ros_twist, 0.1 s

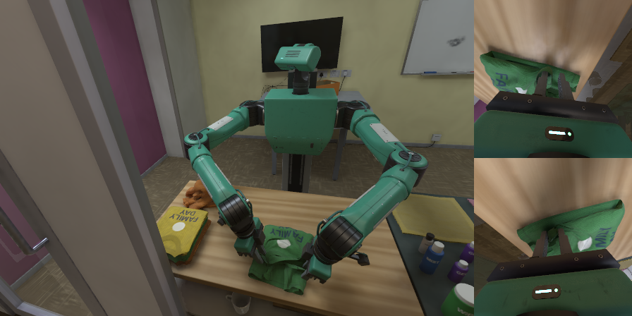R 711 -73 832, -10 32 -94, -98 11 14, 22. L 735 70 835, -16 -30 -94, 99 -12 -12, 22. Base. Camera 1183 34 1458, -83 -28 -48, -28 96 -7

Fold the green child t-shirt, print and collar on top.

right_twist: {linear: {x: 0.049, y: -0.001, z: 0.008}, angular: {x: -0.05, y: -0.34, z: 0.00}}
right_gripper: {position: 0.022}
left_twist: {linear: {x: 0.042, y: -0.008, z: 0.009}, angular: {x: -0.05, y: -0.33, z: 0.00}}
left_gripper: {position: 0.023}
cmd_vel: {linear: {x: 0.000, y: 0.000}, angular: {z: 0.00}}
